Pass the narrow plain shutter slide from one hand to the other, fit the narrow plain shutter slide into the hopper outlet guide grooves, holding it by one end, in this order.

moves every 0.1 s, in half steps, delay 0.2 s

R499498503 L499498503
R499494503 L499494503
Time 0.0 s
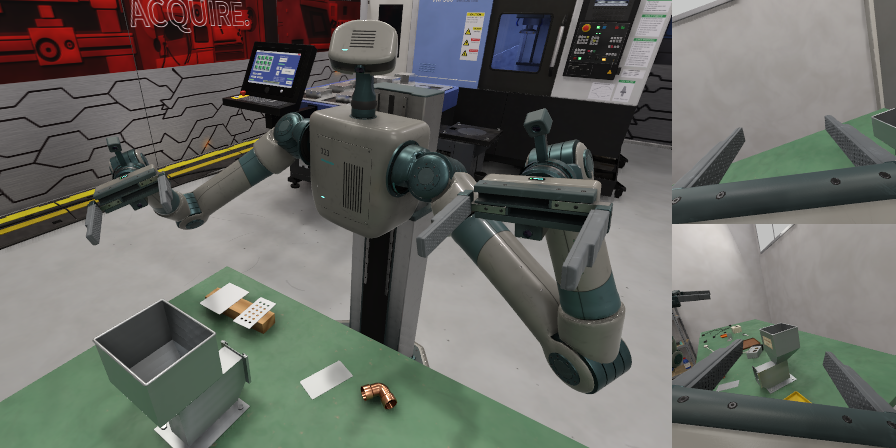C529 R406587405542507409412530462128e383642526 L538553327437507423425519563128e609626368

R499486503e501488497 L499484503e500488500
R499472503e502474499 L502470503e500474500
R501454504e502458499 L502454503e498458501
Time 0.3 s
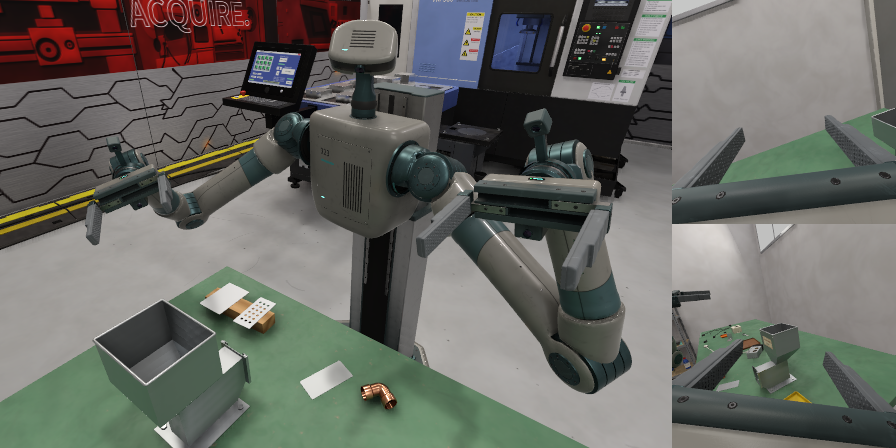C529 R406587405542507409412530462128e383642526 L538553327437507423425519563128e609626368

R502440503e499444498 L502438503e502442499
R502430503e497434495 L501428504e504430495
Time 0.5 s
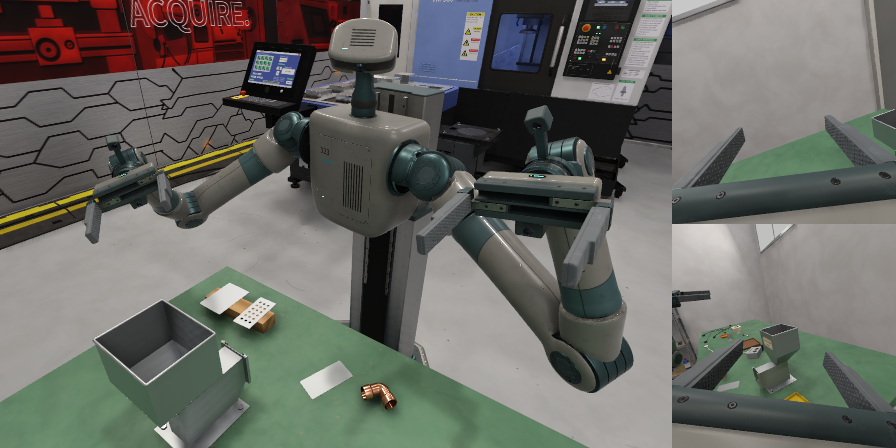C529 R406586405542507409412530462128e383640526 L538551327437507423425519563128e609625367

R501428502e497432495 L499426503e504426495
R499432503e498436497 L501430504e503432498
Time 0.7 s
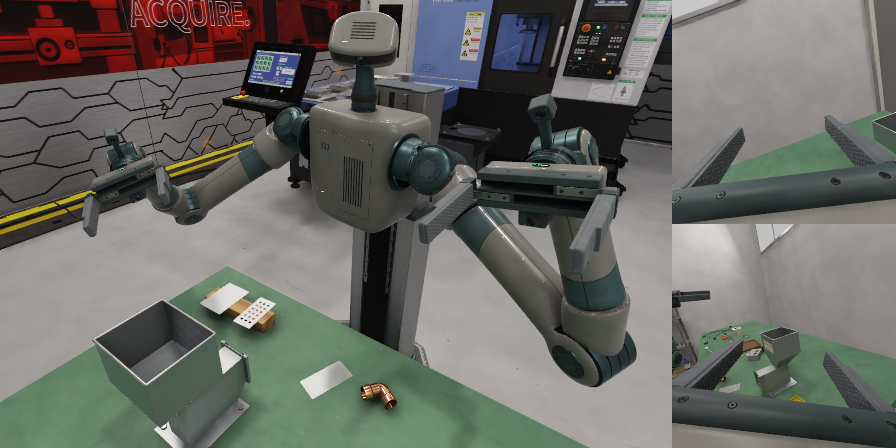C529 R406582405542507409412530462128e383637526 L538547327437507423425519563128e609621367

R499434503e499438498 L501436504e500438500
R499438503e499440498 L501438504e500442500
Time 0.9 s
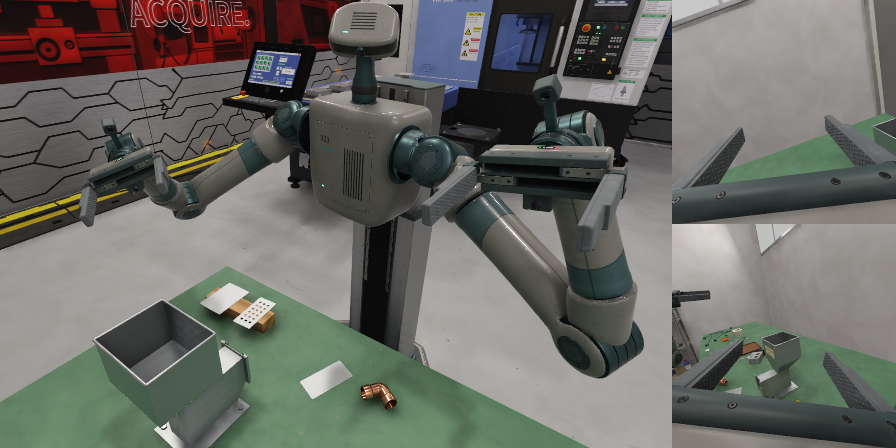C529 R406576405542507409412530462128e383631526 L538542327437507423425519563128e610615367

R499438503e499442498 L499438503e500442500
R499442503e502444499 L499442503e498446501
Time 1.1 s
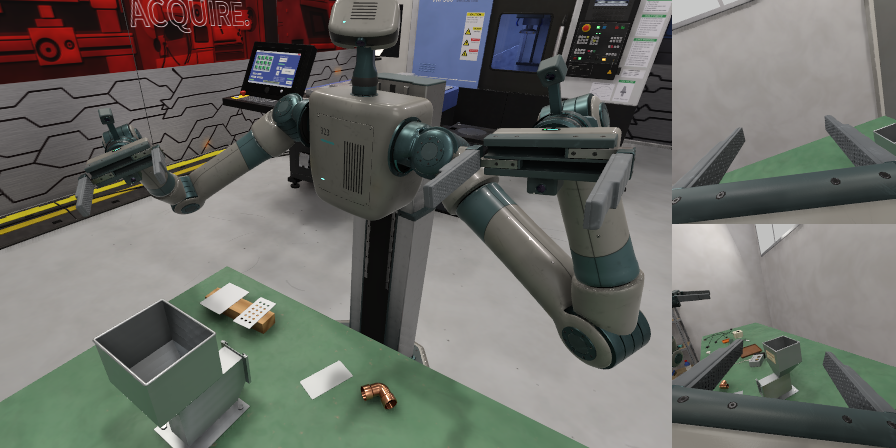C529 R406571405542507409412530462128e383626526 L538537327437507423425519563128e610610367

R501440504e502442499 L499438503e498442501
R501438504e502440499 L501438504e498442501
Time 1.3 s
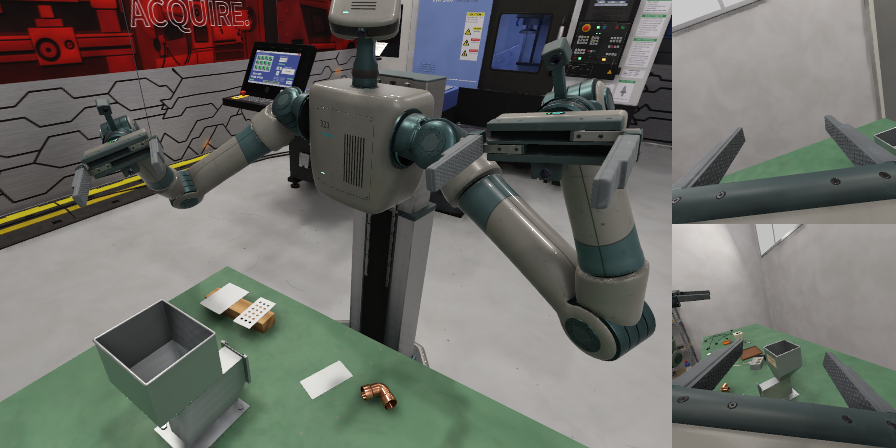C529 R406567405542507409412530462128e382622526 L538532327437507423425519563128e610605367

R502436503e501438497 L501434504e500438500
R501436502e501440497 L501436504e498440501
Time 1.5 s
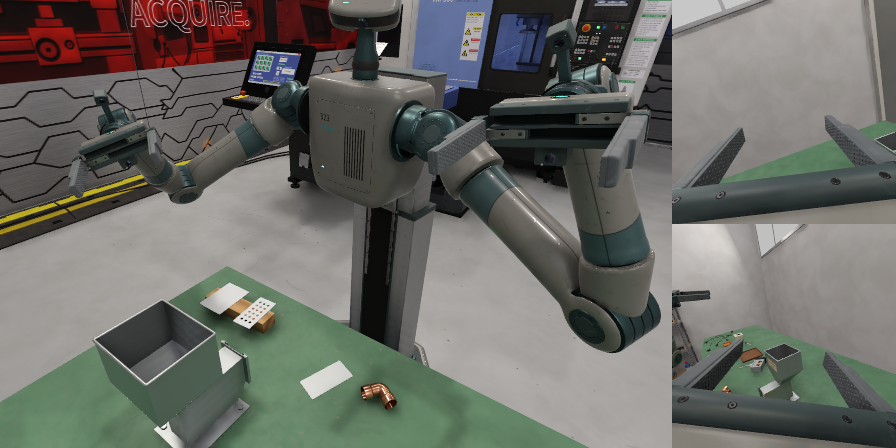C529 R406562405542507409412530462128e382617526 L538528327437507423425519563128e610601367

R501438502e502440499 L502438503e498442501
R499444503e504444502 L501444502e495450503
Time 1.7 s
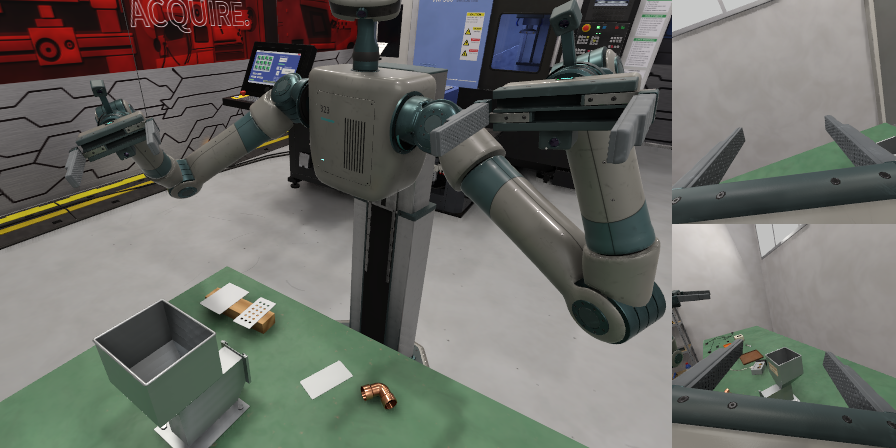C529 R406557405542507409412530462128e383613526 L538523327437507423425519563128e610596367

R499456503e505454504 L501456502e493462504
R501472504 L501472504
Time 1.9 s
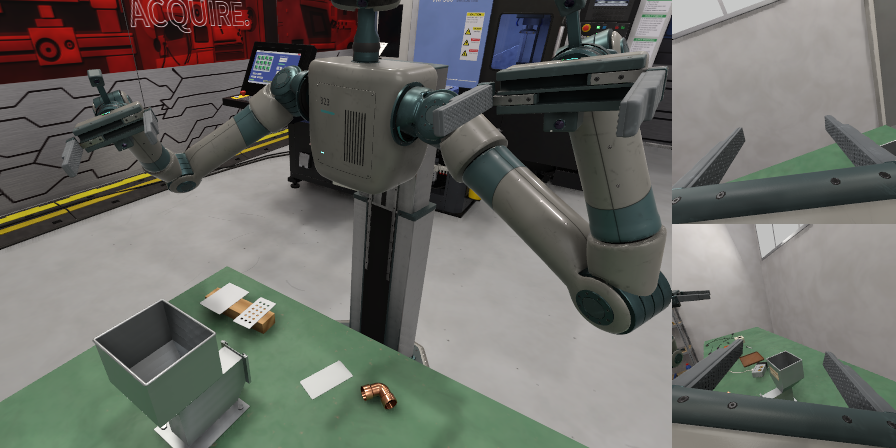C529 R406553405542507409412530462128e383608526 L538518327437507423425519563128e610591367

hold
hold
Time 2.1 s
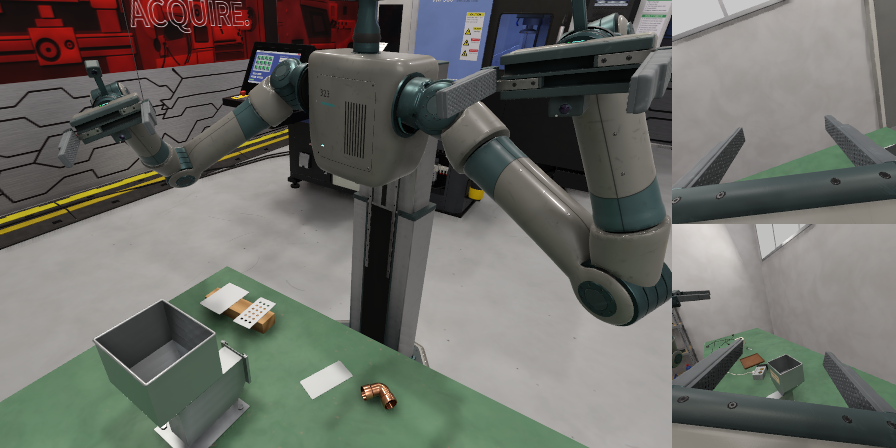C529 R406549405542507409412530462128e383604526 L538514327437507423425519563128e609588367

L499494503
hold
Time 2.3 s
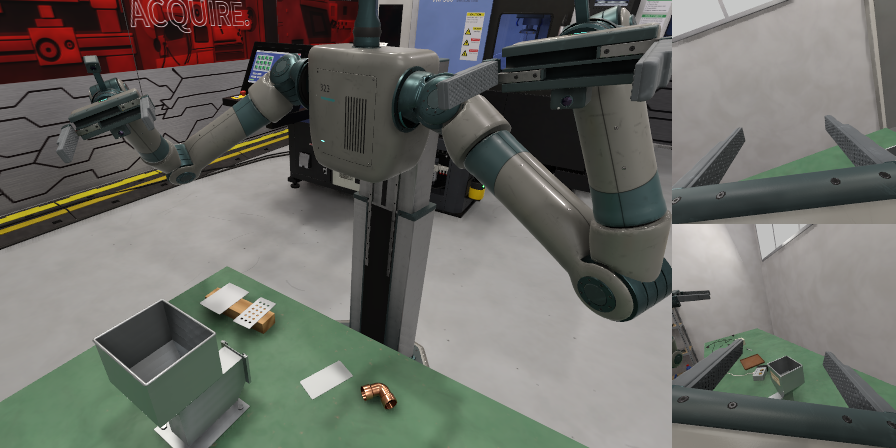C529 R406548405542507409412530462128e383602527 L538513327437507423425519563128e609587368

hold
hold
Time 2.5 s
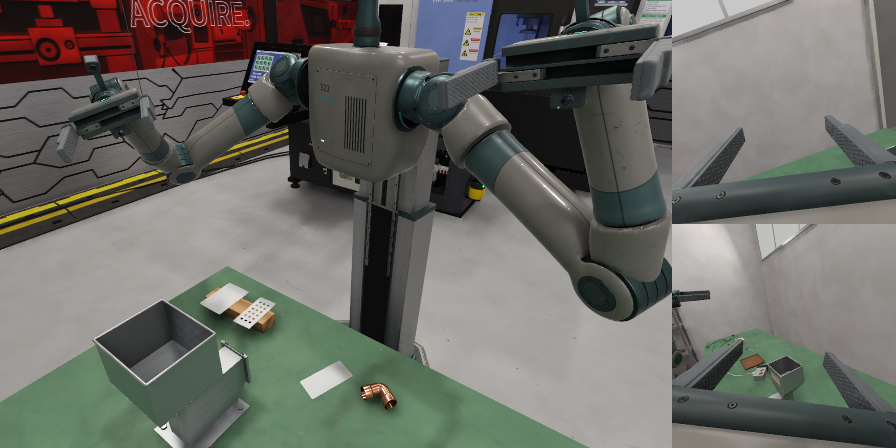C529 R406548405542507409412530462128e383602527 L538513327437507423425519563128e609586368

R517512496502498503492
R536528488506496508483
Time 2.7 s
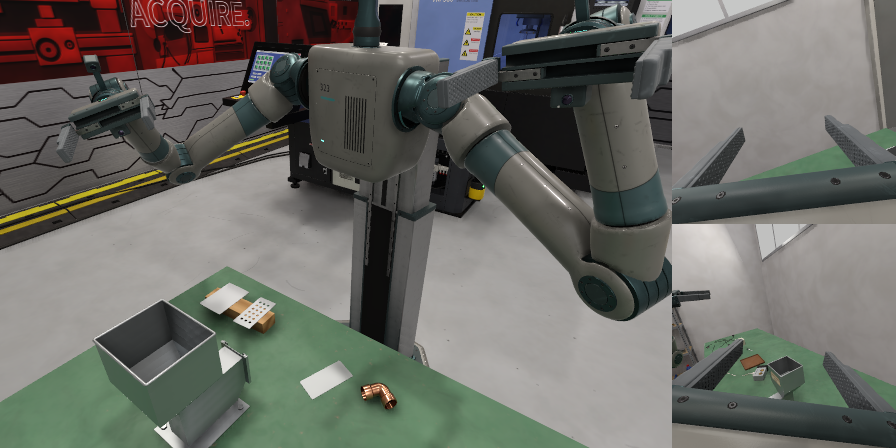C529 R406547405542507409412530462128e383602526 L538513327437507423425519563128e609586368

R565554479510494515500
R585572470515492519492
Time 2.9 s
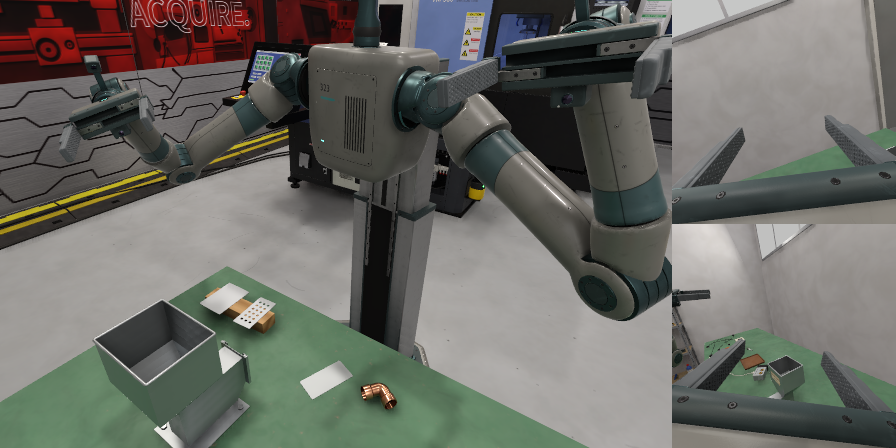C529 R407548405542508410412530462111e383602526 L538513327437507423425519563128e609586367

R601584464518490524500
R607590463519488526491
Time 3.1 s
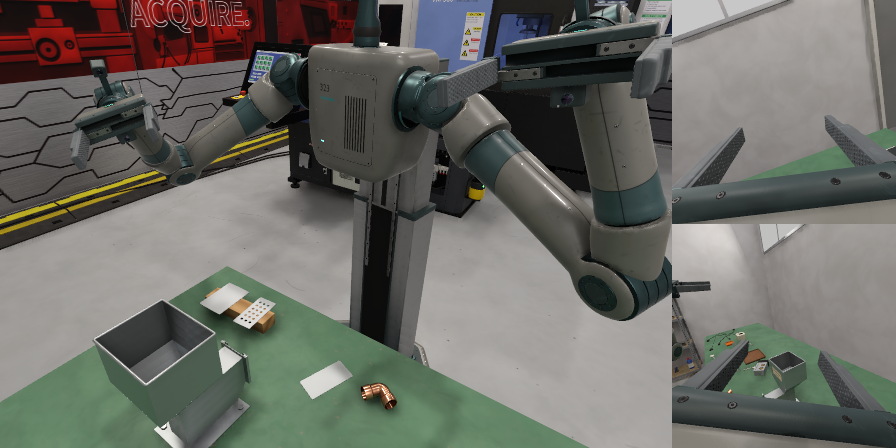C529 R412552403543512410412527461103e383602525 L538513327437507423425519563128e609586367

R610592463519488526500
R610594463519488526492
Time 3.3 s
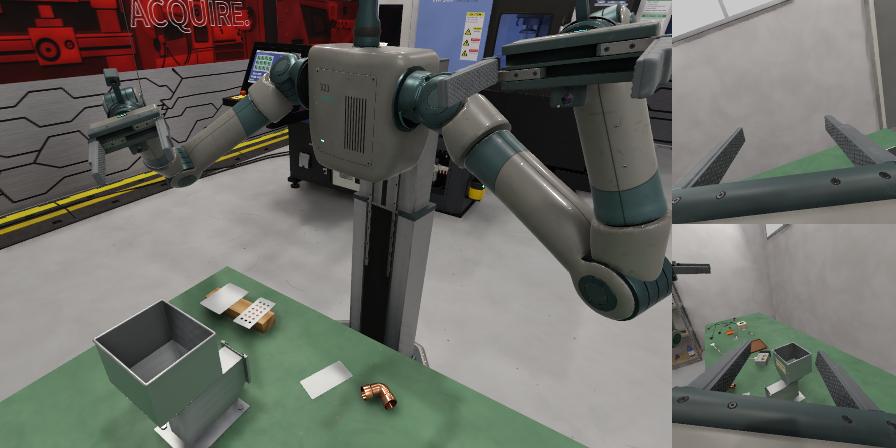C529 R420559399544519412411524460094e384603522 L538513327437507423425519563128e609586367

R608594464519488526500
R608594464519488526491
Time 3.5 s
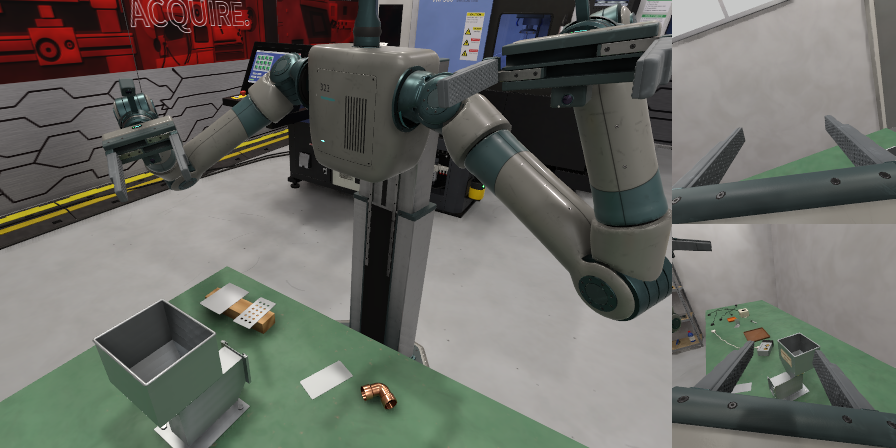C529 R428566396546526415411520459086e385603518 L538513327437507423425519563128e609586367

R605594464519488526500
R605596464519488526492
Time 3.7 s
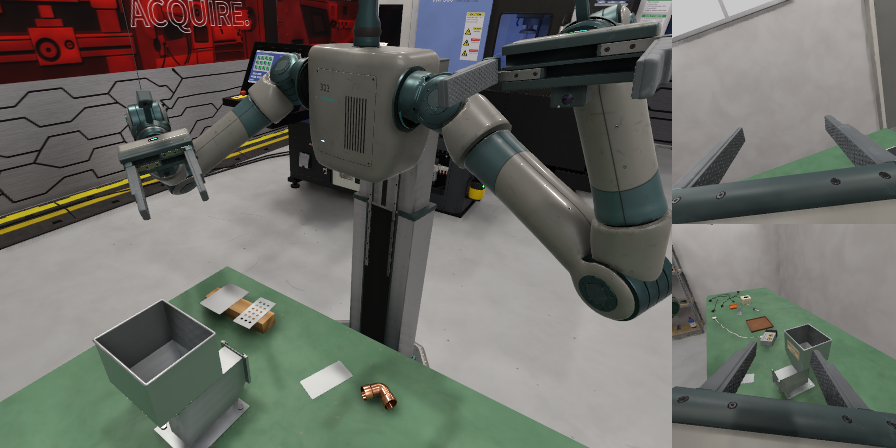C529 R436574393546534418411516457077e387604513 L538513327437507423425519563128e609586367

R604596465521488524500
R605598466520486523491
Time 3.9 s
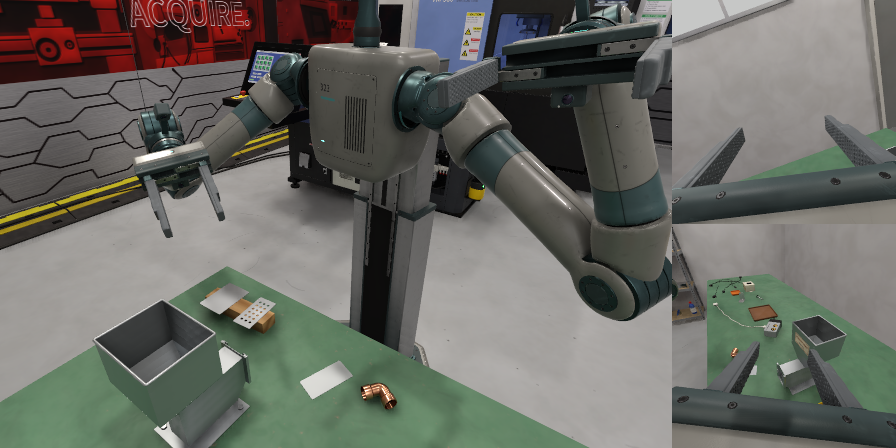C529 R444581390546541421412513455069e389605507 L538513327437507423425519563128e609586367

R603598468520486523500
R603600468519484521492
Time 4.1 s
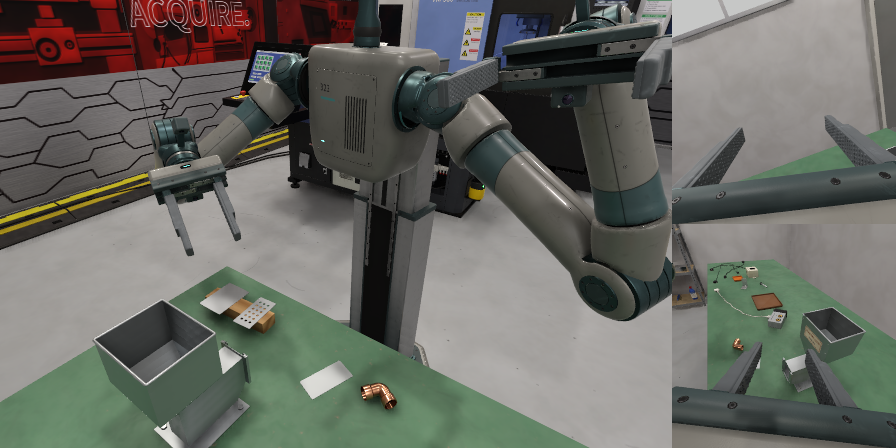C529 R452589386546548425413510452060e392606501 L538513327437507423425519563128e609586367

R602600469519484521500
R602600469519484521491
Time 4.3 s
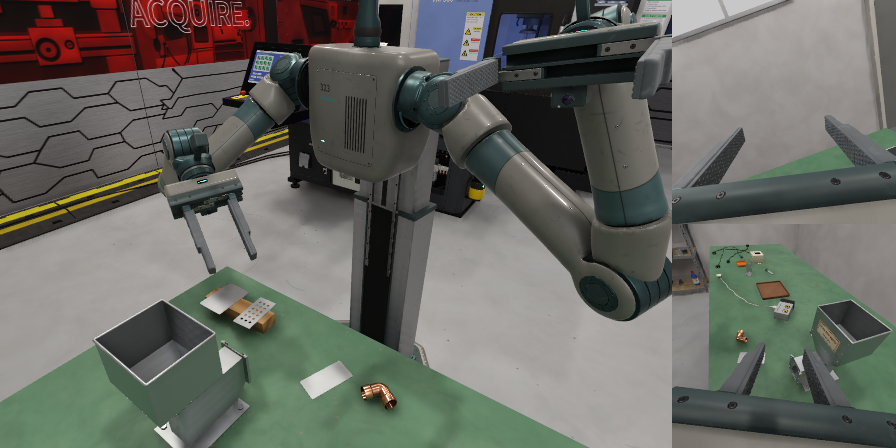C529 R460597384546555430414507450052e395607495 L538513327437507423425519563128e609586367

R602600469519484521500
R599600468519484521492
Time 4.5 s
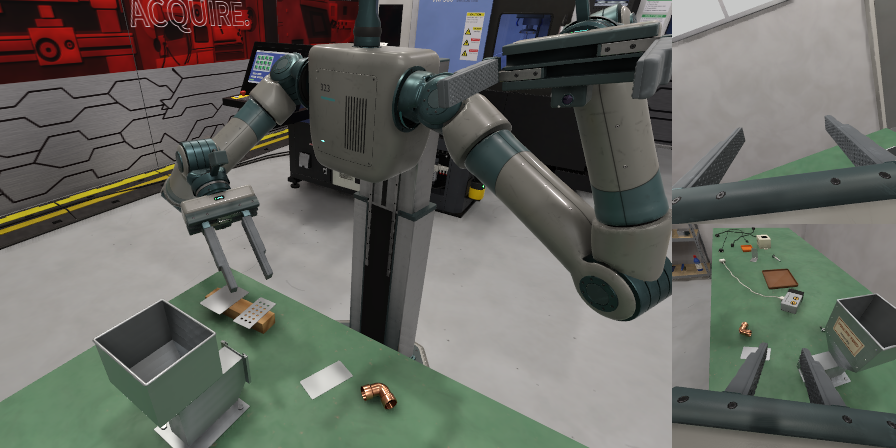C529 R468605381546560435416505446043e399608489 L538513327437507423425519563128e609586367

R599600468518484519500
R597600469518484519500
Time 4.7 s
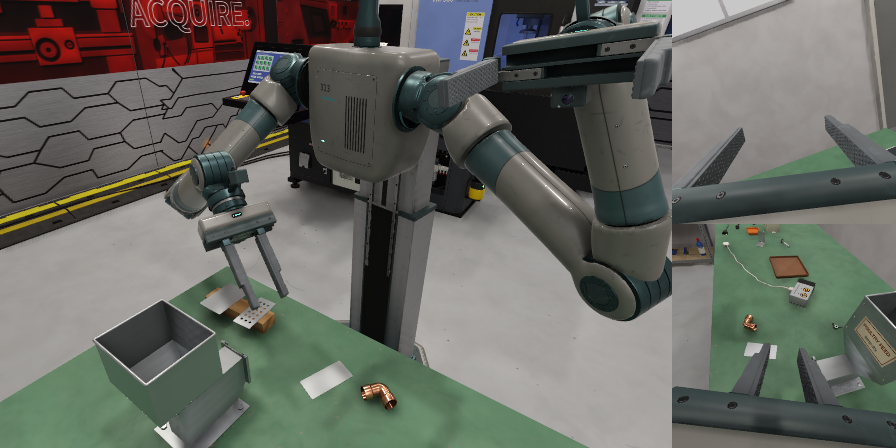C529 R476612378545566440418504443035e404608483 L538513327437507423425519563128e609586367

R597600469518484519500
R594598471518484519500
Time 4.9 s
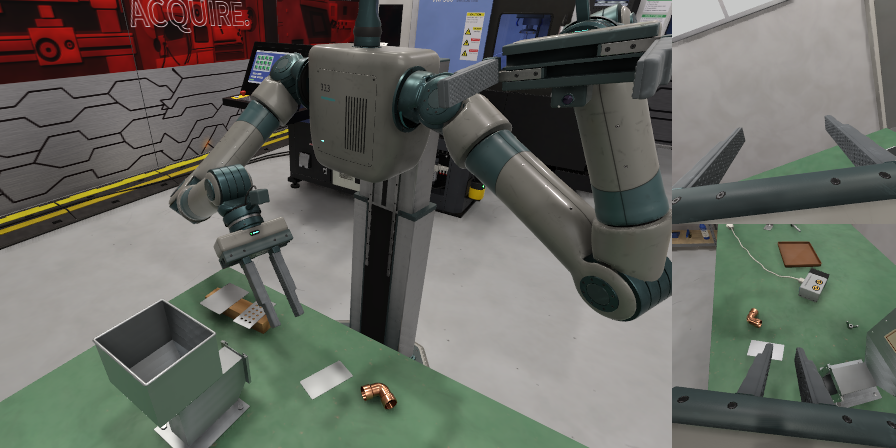C529 R483620375544571445421502439035e409608477 L538513327437507423425519563128e609586367

R578580477514488517500
R558560483511490512500
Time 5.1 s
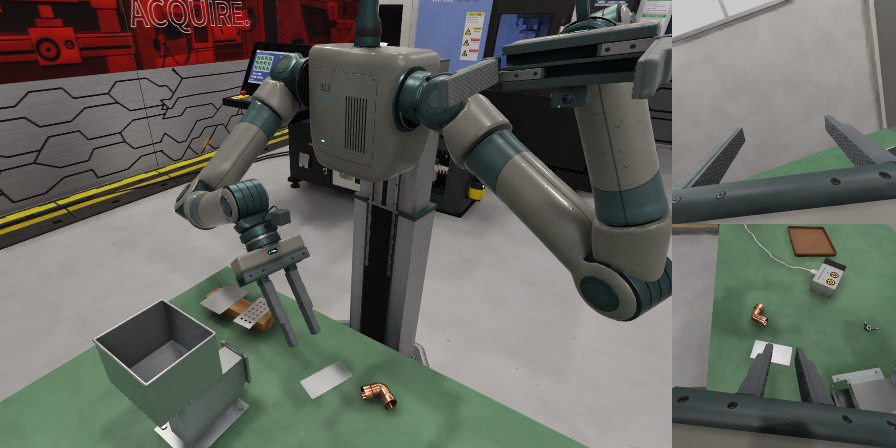C529 R491628372542576451423502436035e415608471 L538513327437507423425519563128e609586367

R535534491506494508500
hold
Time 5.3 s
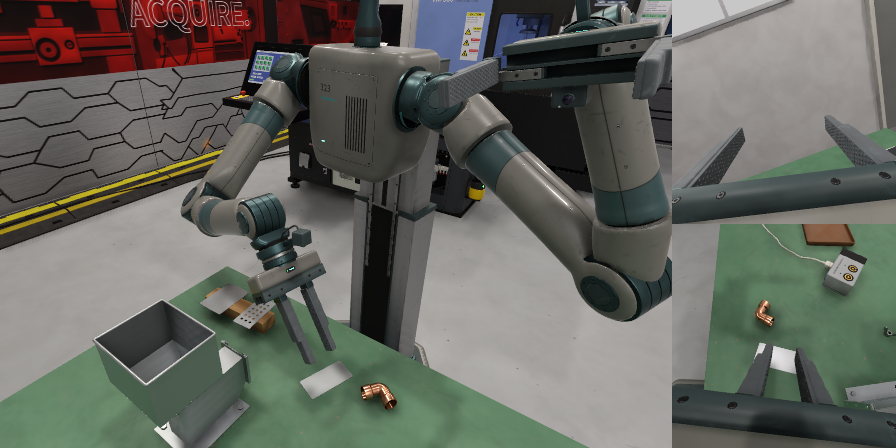C529 R497635370541580456425501433035e420608466 L538513327437507423425519563128e609586367

hold
hold
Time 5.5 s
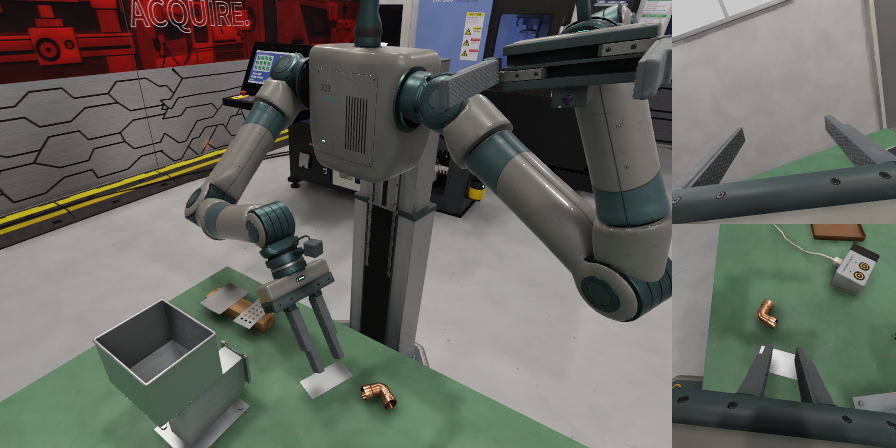C529 R500638369540581458427500432035e424608463 L538513327437507423425519563128e609586367

hold
hold
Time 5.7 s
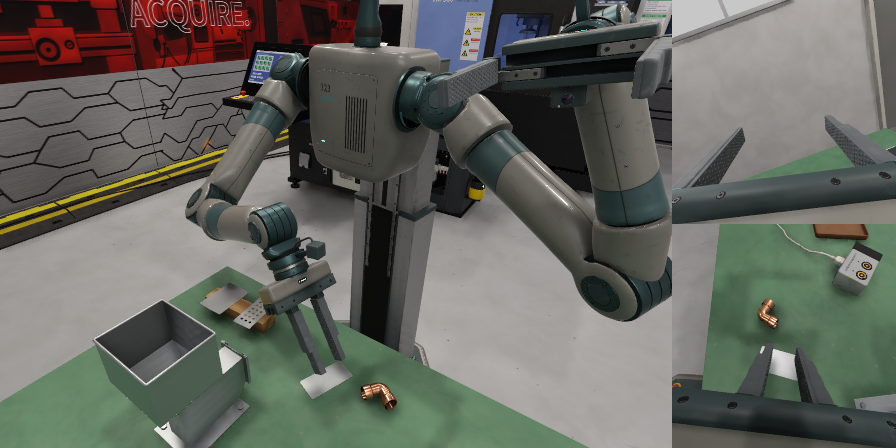C529 R500638369539582458427500432035e424607463 L538513327437507423425519563128e609586367

hold
hold
R499494506
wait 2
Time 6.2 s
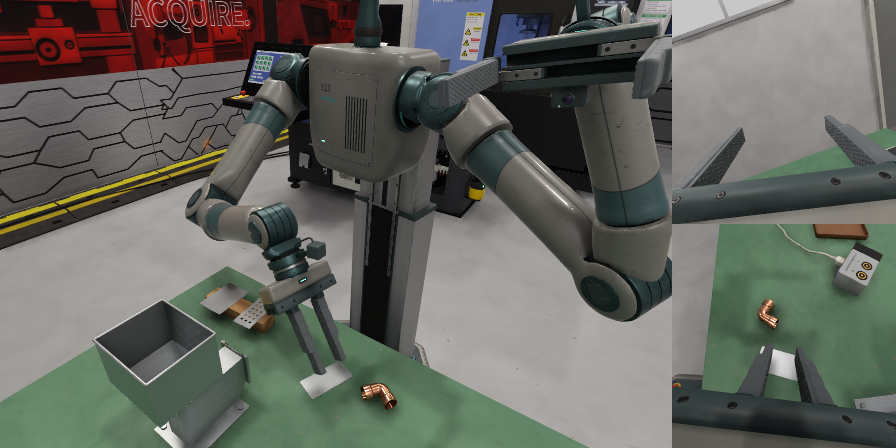C529 R500638369539582458427500432035e425607462 L538513327437507423425519563128e609586367

hold
hold
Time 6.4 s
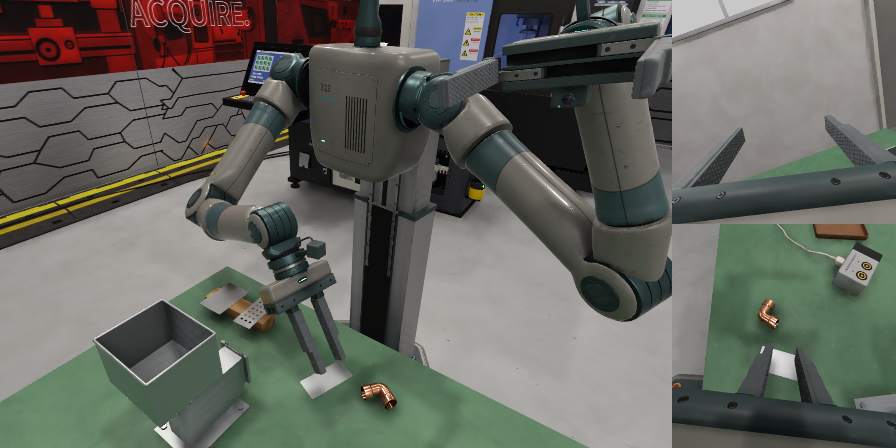C529 R500638369539582458427500432035e424607463 L538513327437507423425519563128e609586367

R499516503
R499534503
R499548503
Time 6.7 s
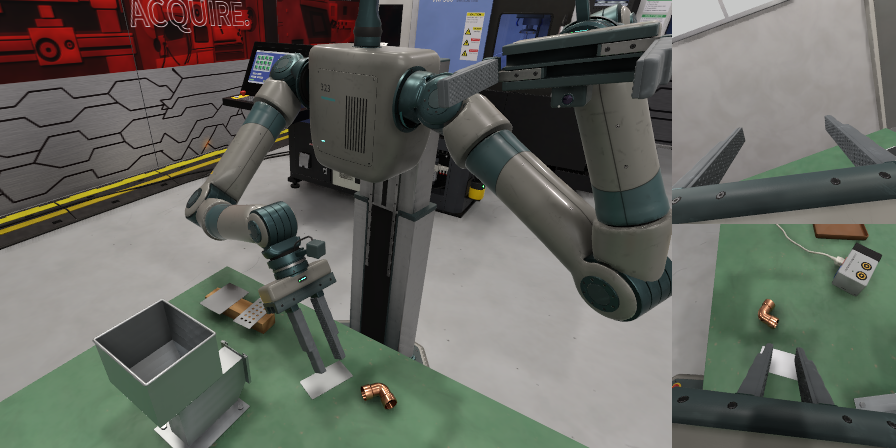C529 R500638369539582458427500432035e424607463 L538513327437507423425519563128e609586367

R499546503
R499538503
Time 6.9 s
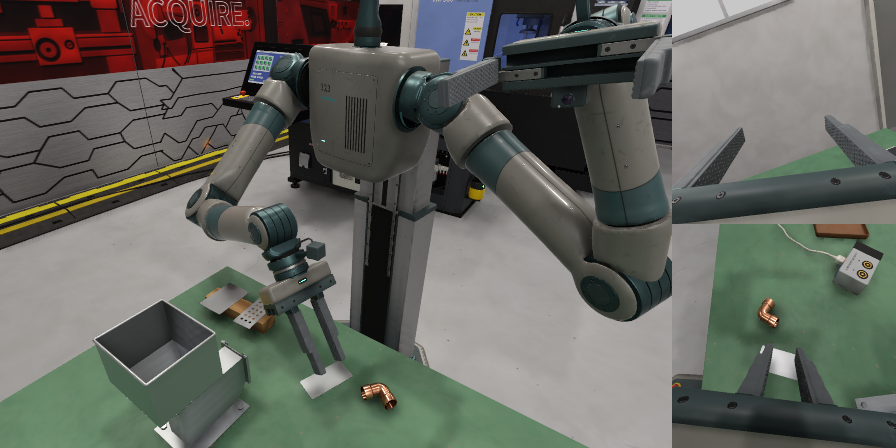C529 R500640369539582458427500432035e424608463 L538513327437507423425519563128e609586367

R499530506500502500500
R502518513
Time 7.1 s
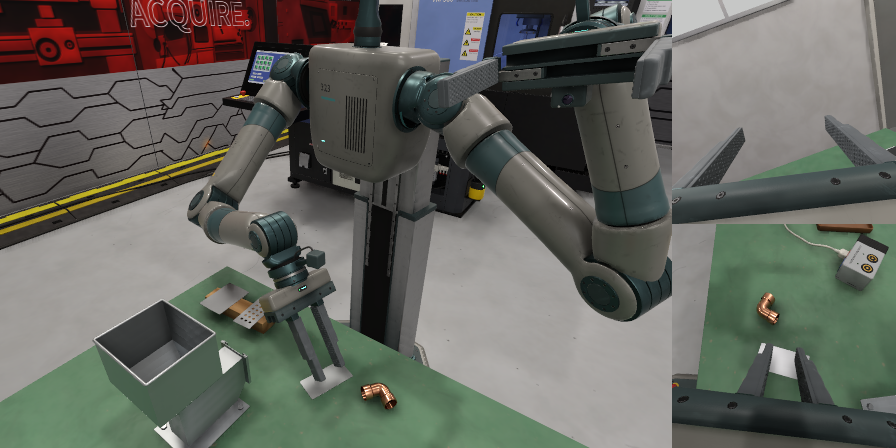C529 R500644369539582458427500432035e425610464 L538513327437507423425519563128e609586367

R505508526500504500500e507518517
R510504548500506500500
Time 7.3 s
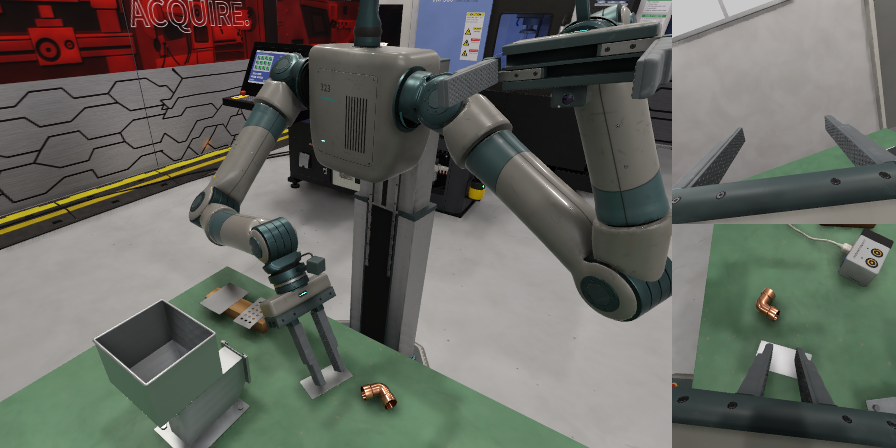C529 R500647369539582458427500432035e425611465 L538513327437507423425519563128e609586367

R516504568500508500500
R520504585500510500500
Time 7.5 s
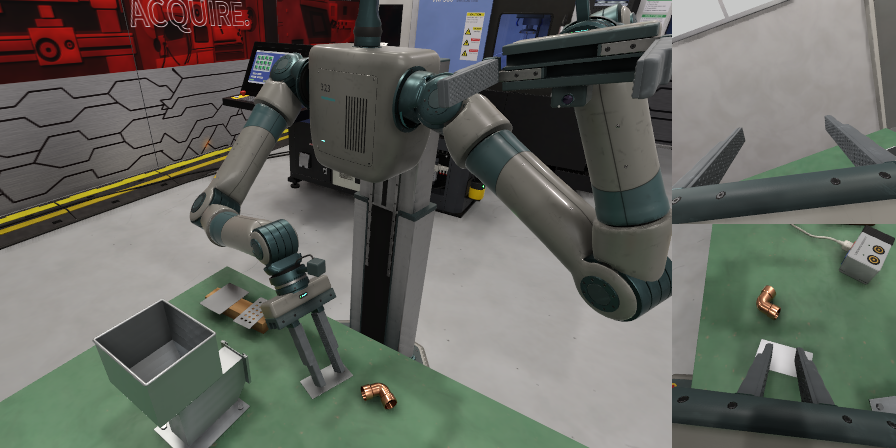C529 R500647370539582457426500433035e425612466 L538513327437507423425519563128e609586367

R522504591501510502500
R521504594503510501500
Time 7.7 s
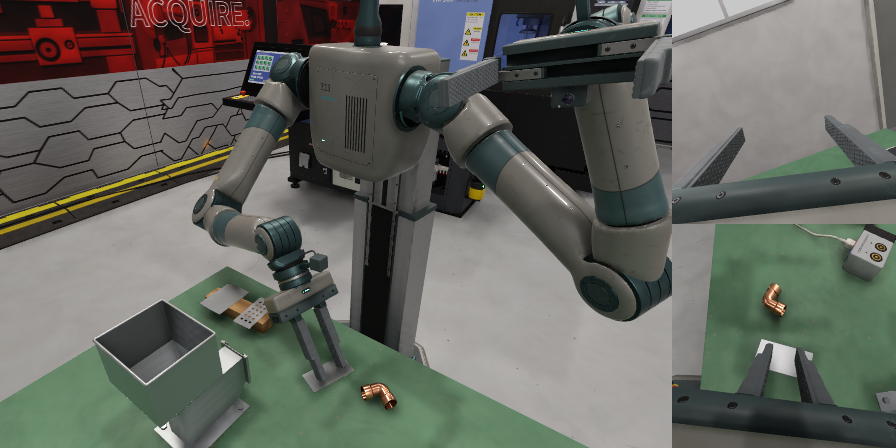C529 R501647374538581456425500434035e425614469 L538513327437507423425519563128e609586367

R523504593503510501500
R521504594503510501500
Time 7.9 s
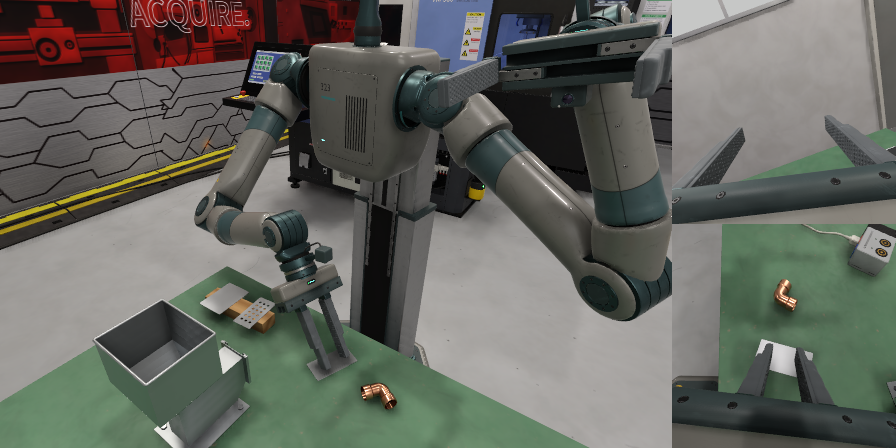C529 R503647381537581455423500436035e425617473 L538513327437507423425519563128e609586367

R522502591503510501500
R519502579503508501500
